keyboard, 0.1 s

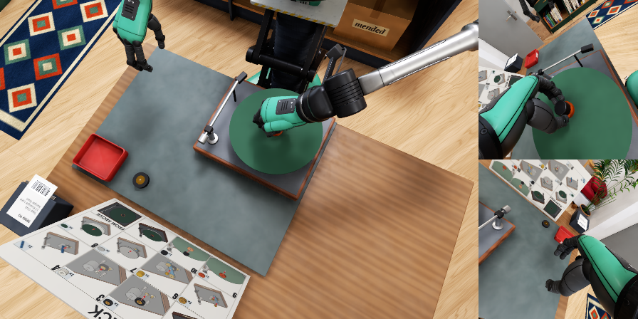R -240 538 436, 0 100 1, -46 0 -89, 52, tips 15 13 125, 24 80 126, 7 80 125, -10 40 66, -21 39 60. L 49 608 278, -1 100 0, 98 1 -21, 27, tips 15 -24 125, 24 -66 125, 7 -66 126, -10 -43 56, -22 -42 51. Base. Camera 1588, -6 95 30, 100 6 0

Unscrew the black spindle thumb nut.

L> e8 z3 thumb 0 1 0 index 0 -1 0 middle 0 -1 0
